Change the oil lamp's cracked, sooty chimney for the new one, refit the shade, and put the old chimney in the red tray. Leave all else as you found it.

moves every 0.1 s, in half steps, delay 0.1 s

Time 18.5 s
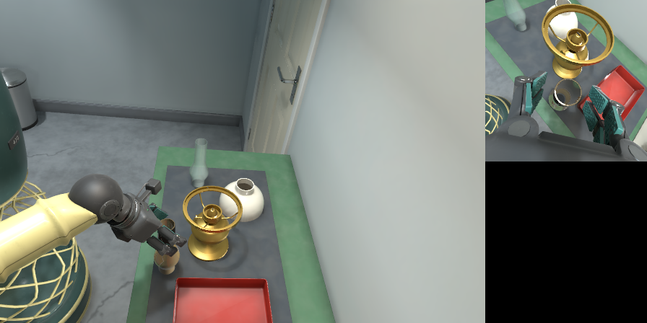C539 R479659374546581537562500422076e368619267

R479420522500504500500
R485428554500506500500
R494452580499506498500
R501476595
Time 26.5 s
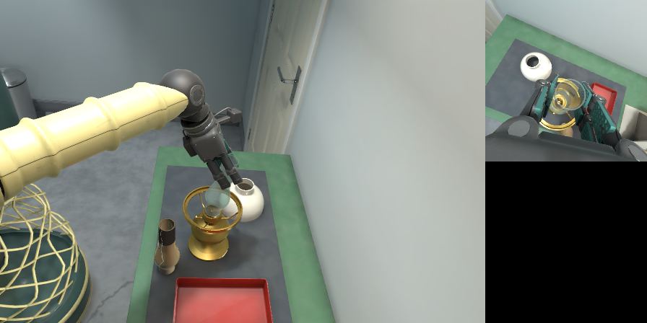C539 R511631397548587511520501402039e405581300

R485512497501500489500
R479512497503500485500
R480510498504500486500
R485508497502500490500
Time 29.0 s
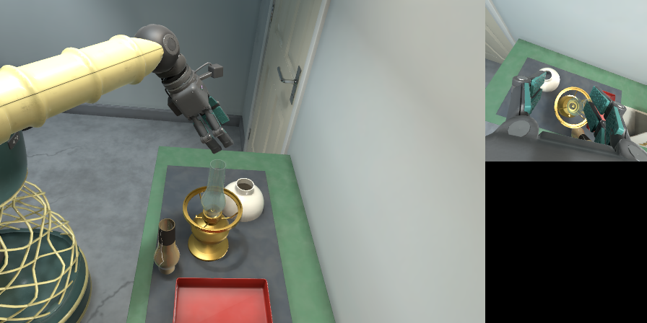C539 R506616416559580508513501401082e406569311

R536550582499506498500
R536566569500506500500
R533580553502504499500
R530590540500504497500
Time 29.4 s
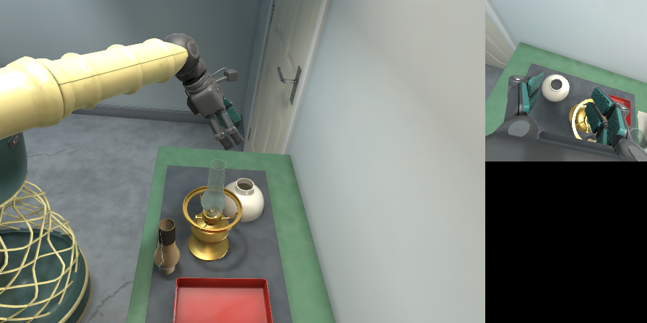C539 R513629432560580505508500400084e419568326

R526596525500504497500
R524598516502504499504e542538522
R521598506502504499500e538542515
R518590500500504500500e531536513
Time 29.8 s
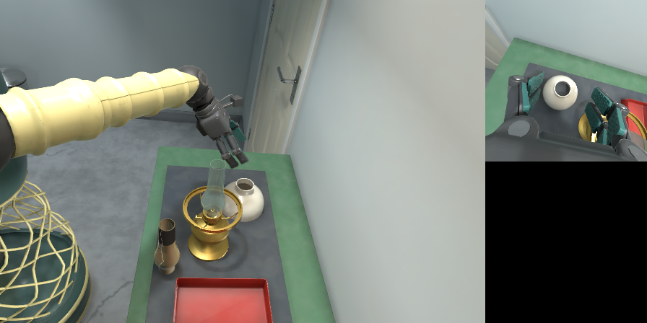C539 R519650436560580503505500400088e428575333

R511566501e523526509
R506540501499502498500e514518504
R502518499e506508501
Re502504499
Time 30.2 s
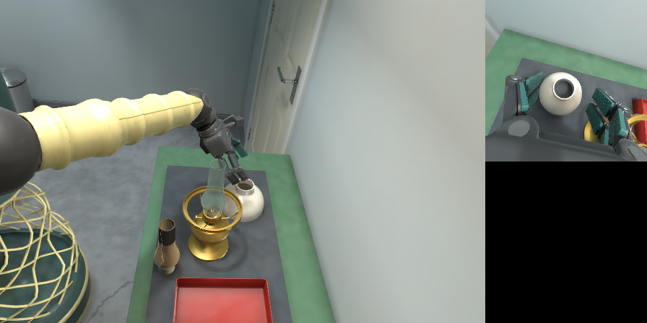C539 R521660436561579502503499400088e432579335

hold
hold
R506508501500500500503
R513516500500500500493
R523530502
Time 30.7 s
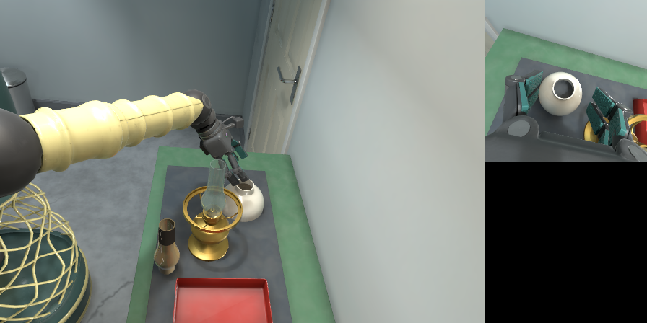C539 R522662436561579502503499400090e433580335

R529540504502500499491
R528538503
R524530501
R517522502
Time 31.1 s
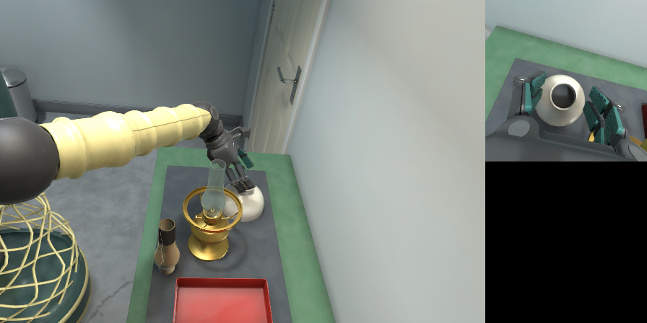C539 R528669436561579502503500400078e437584338

R511518501500500500500
R507510499
R502502499500500500503
R500498500500500500503
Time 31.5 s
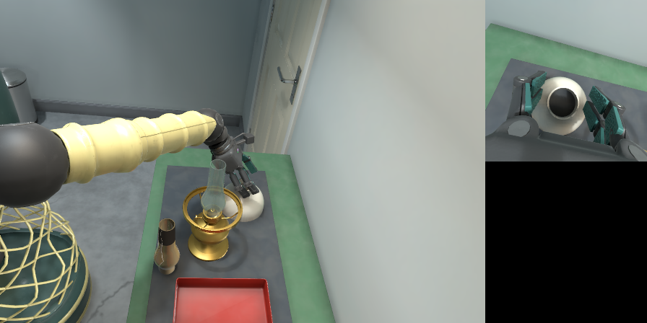C539 R530673436561579502503500400078e438586338

R498498501500500500466
hold
hold
hold
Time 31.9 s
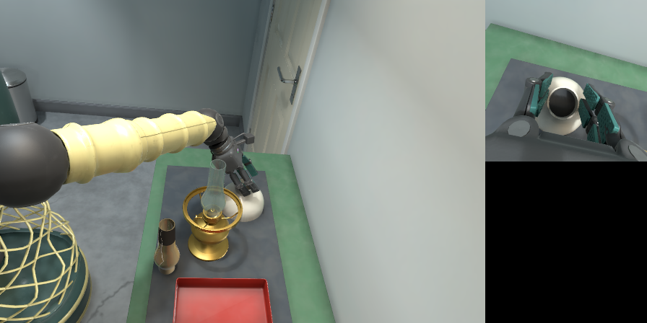C539 R530672436561579502503500400054e438586338

hold
hold
R500484500
R500466500
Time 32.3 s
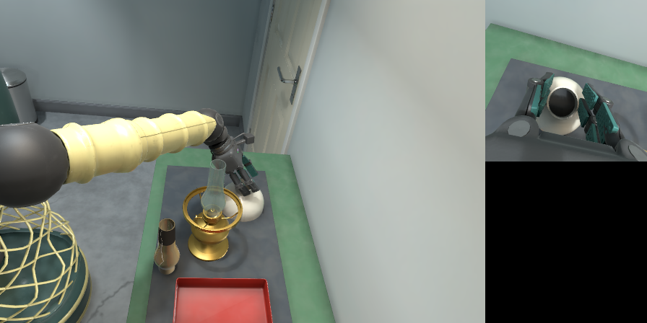C539 R530672436561579502503500400054e437585338

R500436500500498500500
R498412501500496500500
R500398503500496500500
R501394502500496500500
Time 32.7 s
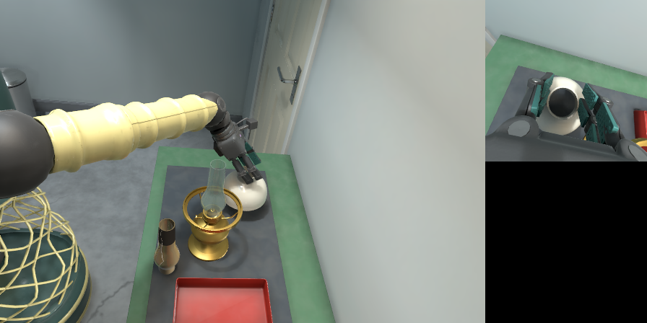C539 R530654436561579503505500400054e433578337

R501394502
R500394503500496500500
R497396500
R496394495502496499500
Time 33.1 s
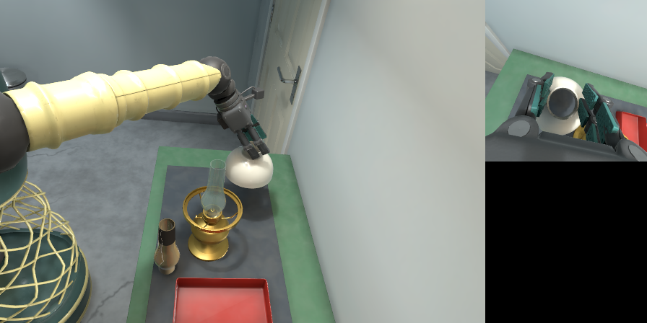C539 R530631436560580505508500400054e427571336

R493396485502496499500
R488396479500496500500
R480402467499496498500e469484471
R474410456499494498500e464488460
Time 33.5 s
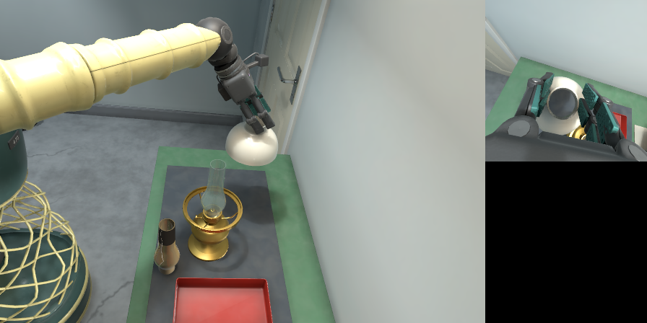C539 R527609432560579507511500401054e420565331

R467424442500494500500
R458436431500496500500
R453454422500496500500
R451470416500496500500
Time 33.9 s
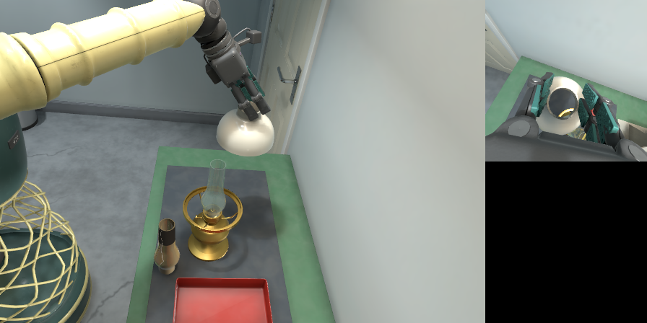C539 R519595417560579509515500401054e410565318

R450490411500496500500
R450510414500496500500
R462540435500496503500
R476566458500496503500
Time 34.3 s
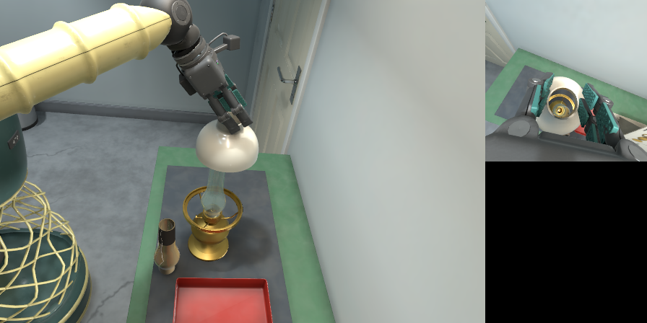C539 R509597399560579512519500402054e398572302

R489562481
R495542494500498500500
R497518503
hold
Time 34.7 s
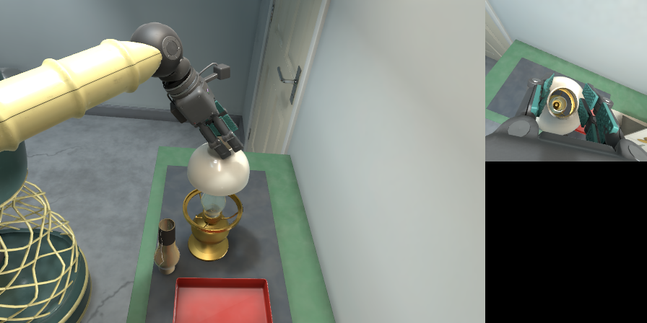C539 R507607396560579513521501402054e397576297

R498498501
hold
R498502501
R498512501
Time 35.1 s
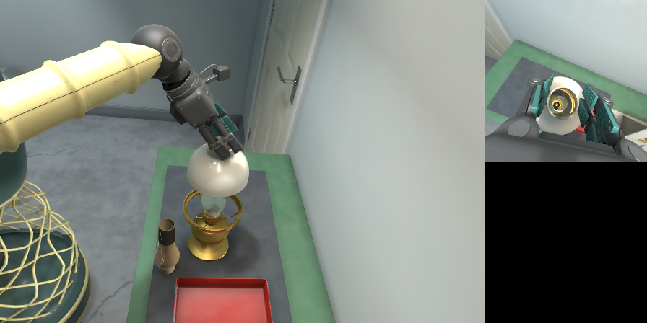C539 R507608396560579513520501402054e397576297

R498528501498500501500
R500552500500500503500e511522494
R501572502499500506500
R503582500499500506500
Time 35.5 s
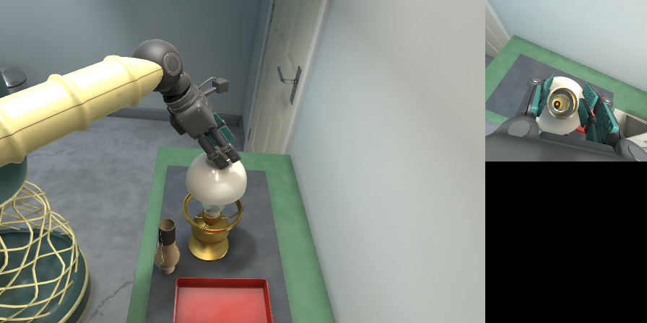C539 R507619396558581512520501402054e399580296

R501576502498500504500
R498558501500500503500
R497538503500500503500
R498522501
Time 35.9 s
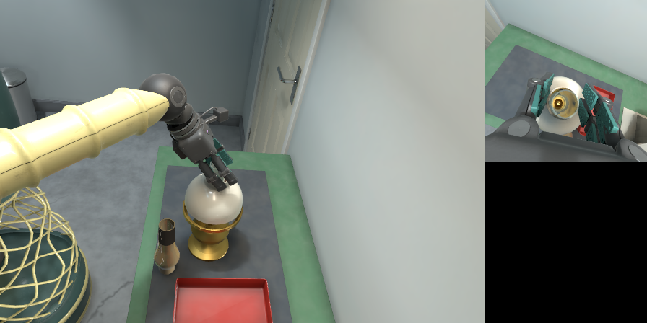C539 R508632396556582512520501402054e401584296

R500512503
R501506502
R503502500
R501502502500500497500
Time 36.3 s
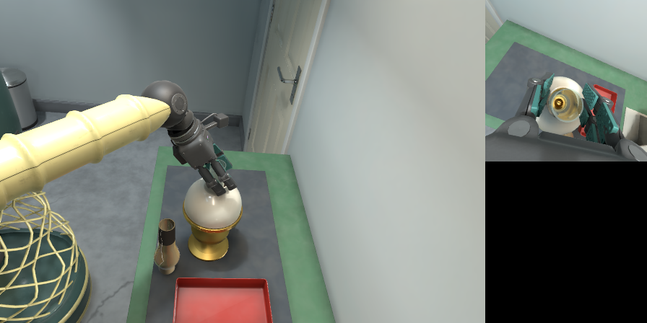C539 R508635396556582512520500402054e402584296

R497504503502500496500
R493506501502500496500
R492506499502500496500
R494504499500500497500
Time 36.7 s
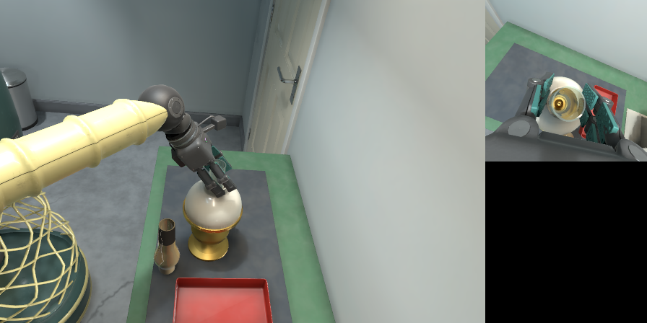C539 R507636397558580513520501402054e401586294

hold
hold
hold
hold
R500500500500500500534
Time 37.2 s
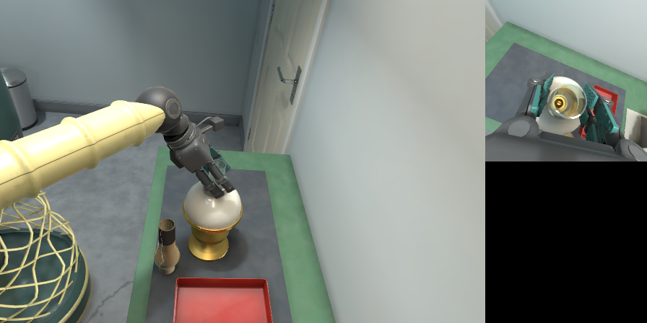C539 R507636396558580513520500402054e400586294

hold
hold
hold
hold
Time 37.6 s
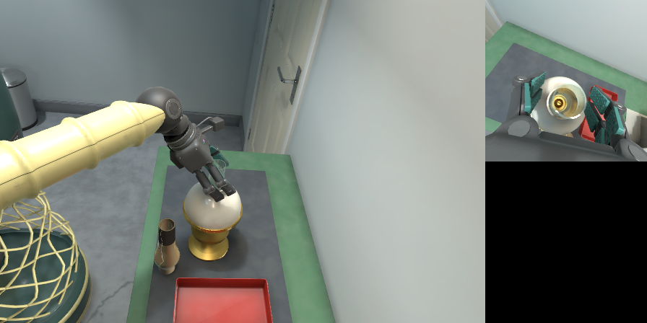C539 R507636396558580512520500402088e400586294

hold
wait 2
R492488499500496500500
R479478497500492500496
R458466483502486499500
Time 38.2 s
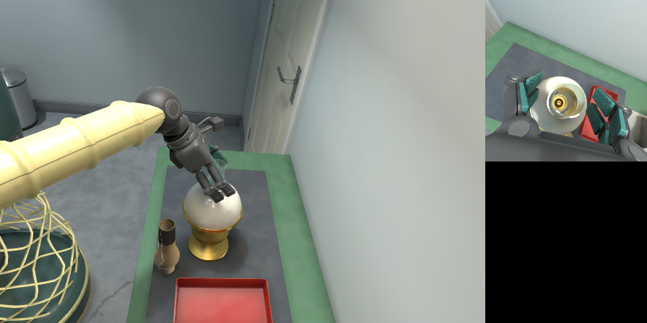C539 R506635396558580514522500403088e398586293

R439462470502480499494
R425478453499478498500
R423506442500478500500
R428528438500480500500
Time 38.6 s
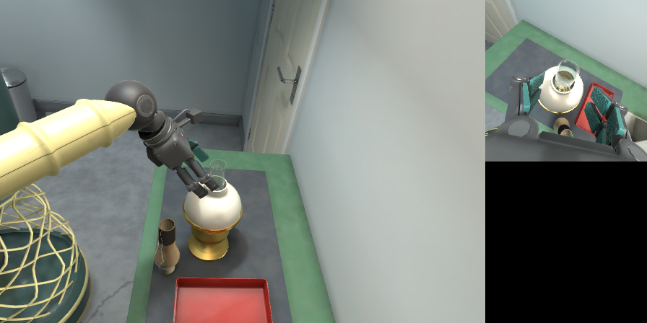C539 R492630388557579522536500407082e383595280

R433540438500482500495
R440548443498482501500
R448550450500480503500
R465544467501482502500
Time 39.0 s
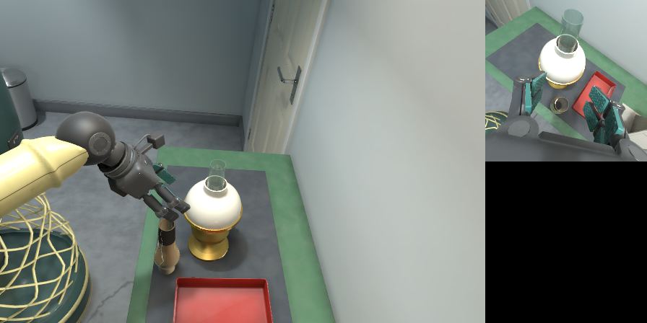C539 R479639375553579529549500413077e367613268

R482534484500488500500
R495518497498494501500
R498504501498498501503
hold
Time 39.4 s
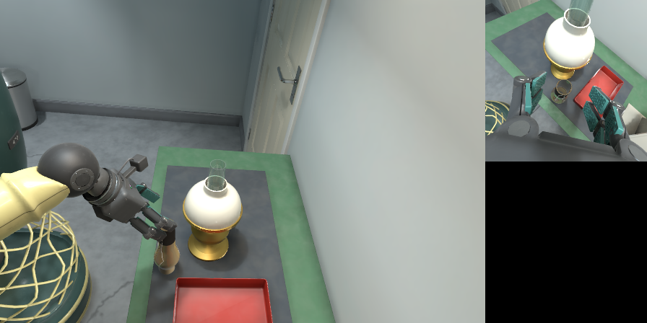C539 R475645371550580534556500417077e364617266

hold
R501500502500500500496
hold
hold
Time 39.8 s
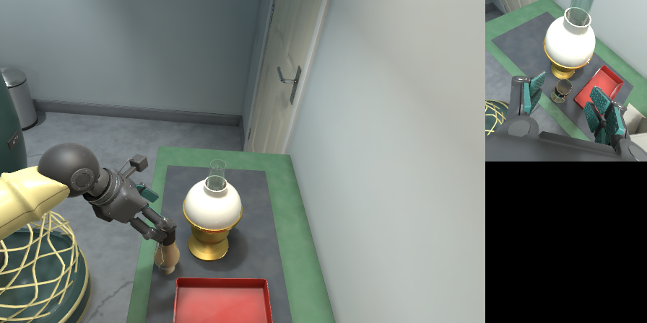C539 R475645371550580534556500417076e364617266

hold
R503512503
R505528506500500500492
R510552510
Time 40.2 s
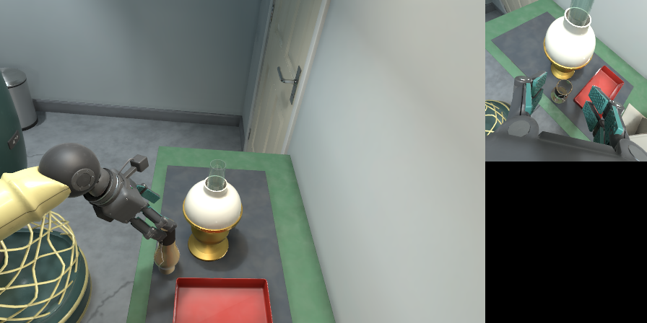C539 R476647372550580534556500417073e364617267

R515570511500500500495
R516568513e518512503
R514556514
R513540513
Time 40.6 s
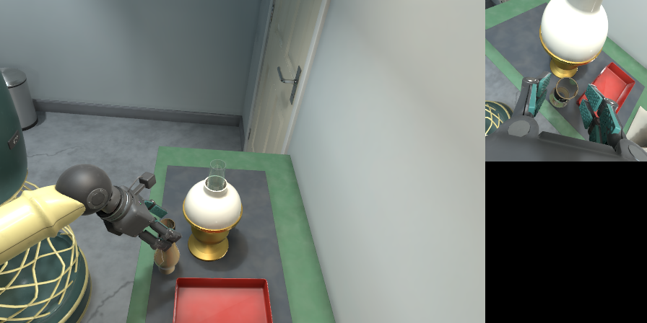C539 R479660374550580534556500417064e368619267

R510526510
R505512506
R501504502500500500503
R500500500500500500503
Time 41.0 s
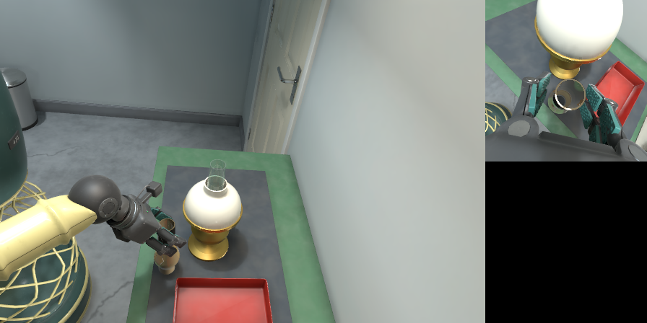C539 R481665376550580534556500417065e370619268

R498498501500500500463
hold
hold
R501500502
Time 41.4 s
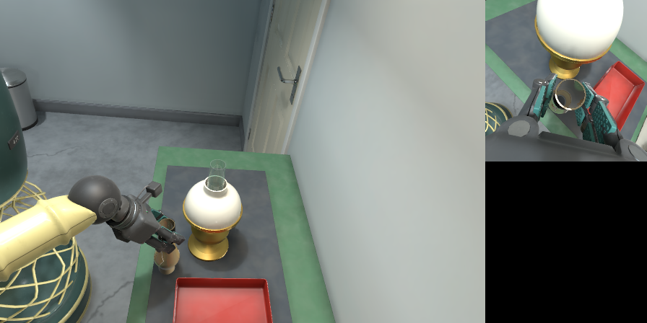C539 R481665376550580534556500417039e370619268

hold
hold
hold
R500488500
R500472500
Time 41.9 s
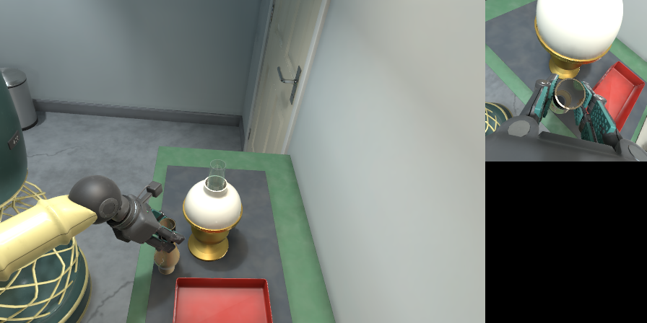C539 R481665376550580534556500417039e370618268

R500448503
R500434503
R500444503
R500464503
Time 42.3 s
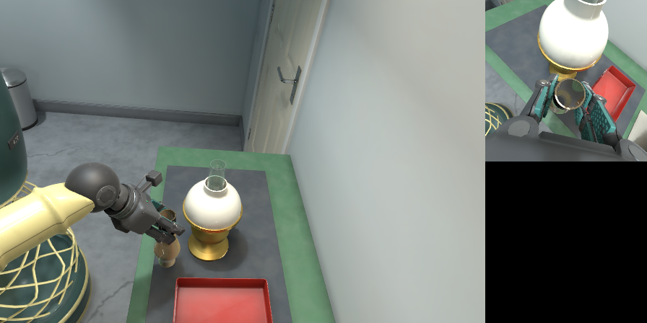C539 R481654376550580534556500417039e370615269

R501482502
hold
R498498501
hold
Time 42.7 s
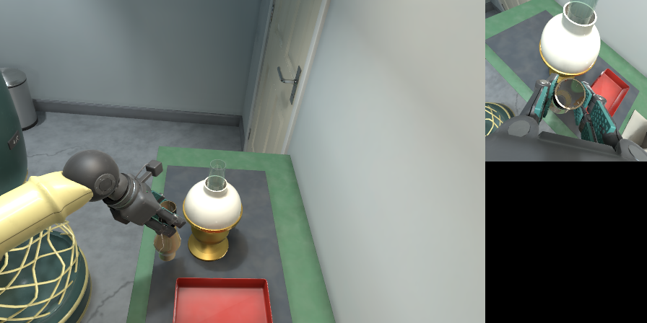C539 R481651376550580534556500417039e370614269

R502498499
R511498491500504500500
R524500482500512500500
R544500466500520500500
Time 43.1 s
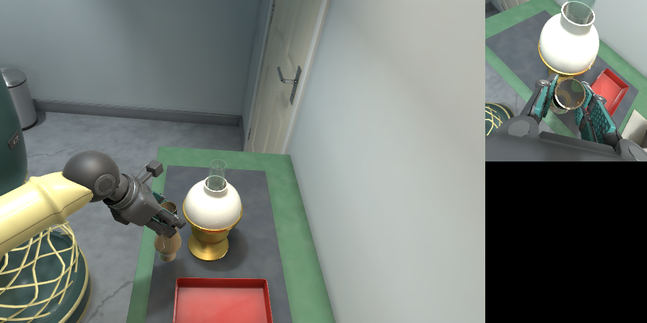C539 R483651374551580533554500416039e371614269

R561500452500528500500
R572500443500532500500
R578500441499534498500
R577506442499534498500
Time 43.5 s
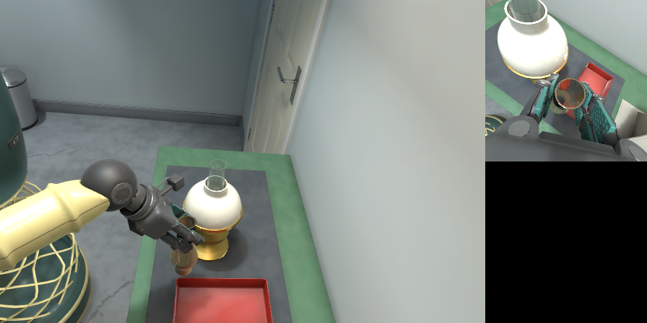C539 R497651363556580522535501406039e375611272

R571514444499534498500
R559526452500536500500e534492516
R546534465500536500500e533496514
R529540479499532498500
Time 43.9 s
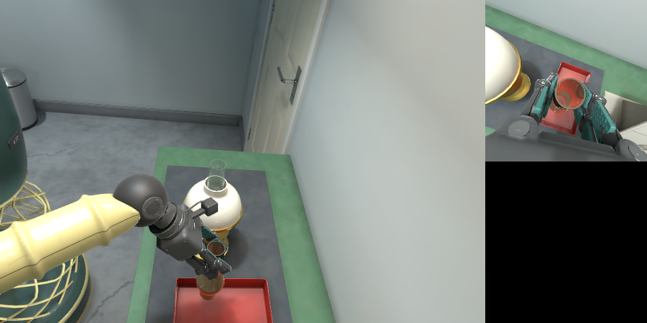C539 R511655352560580507510501401039e382608275

R511542491497524500500
R502534499497514500500
R498524501
R498514501
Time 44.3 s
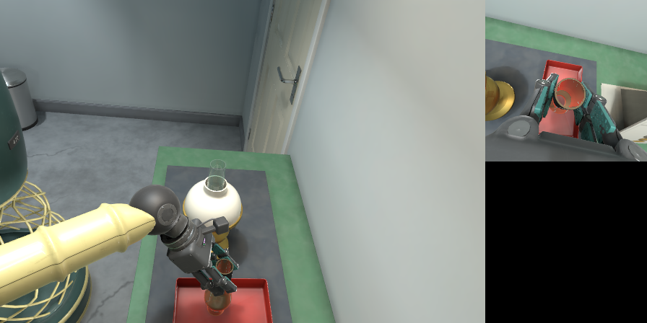C539 R514663350561580497495500400039e386608277

hold
hold
R500502500501500502537
hold
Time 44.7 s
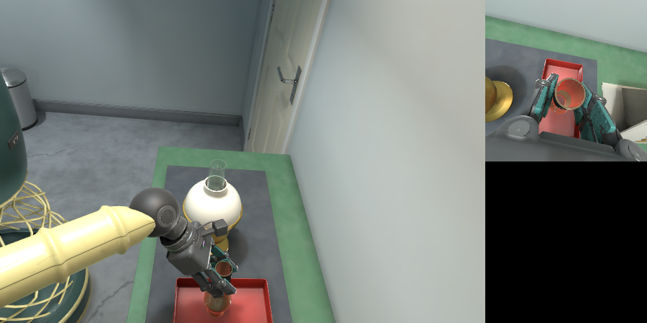C539 R514664350561580497495500400039e386608276

hold
R500500503
hold
hold
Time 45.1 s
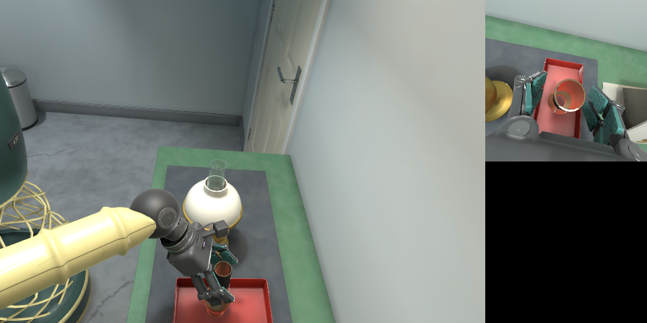C539 R514664350560580498495501400076e386608276

hold
hold
R491490502
R483476501500500500507
R468456503
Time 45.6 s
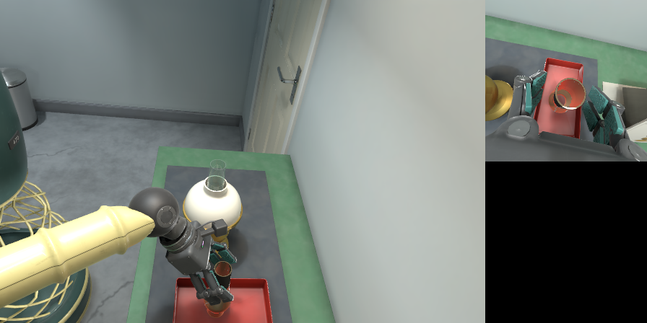C539 R512662350560580498495501400077e384608276

R456440503500500500512
R447430505
R444424505500500500506
R447424505
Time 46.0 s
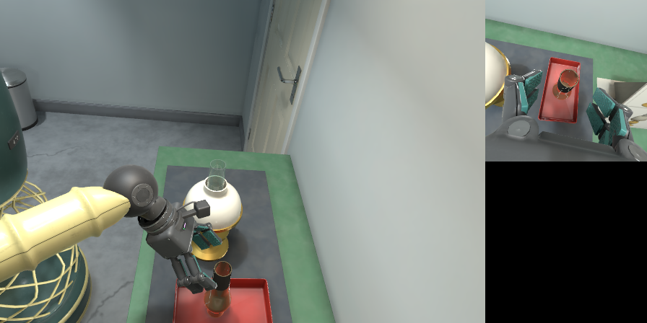C539 R501648350561579498495501400094e376608272

R451432504498500501500
R464452504
R477470504
R491486502
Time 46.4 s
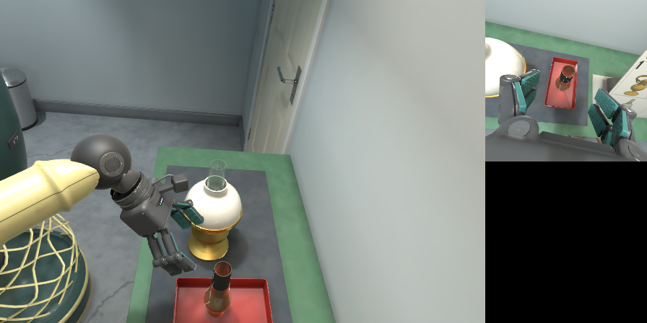C539 R493637351561580498495501400095e371607271

R498496501500500500504
hold
hold
hold
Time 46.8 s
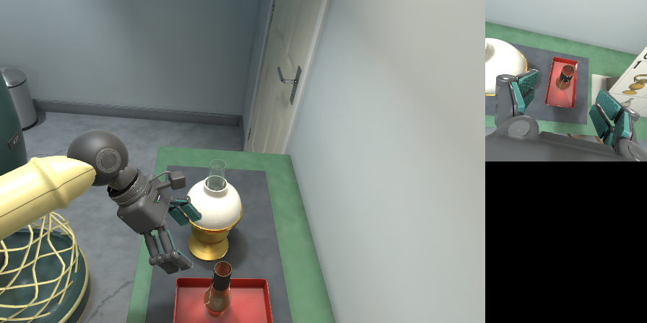C539 R493637351561580498495501400099e371607271

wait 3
R498498501500500500503
R498498501500500500503
R500498500500500500496
hold
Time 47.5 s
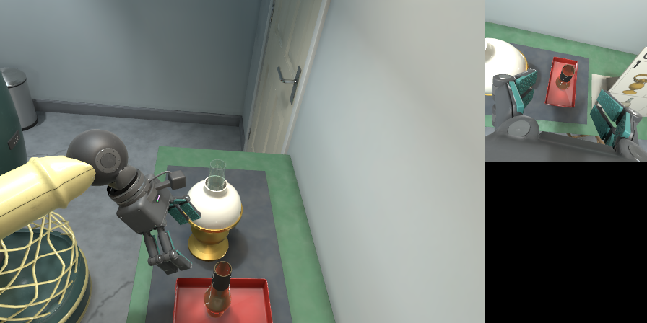C539 R493636350561580498495501400097e371607271

hold
hold
hold
hold
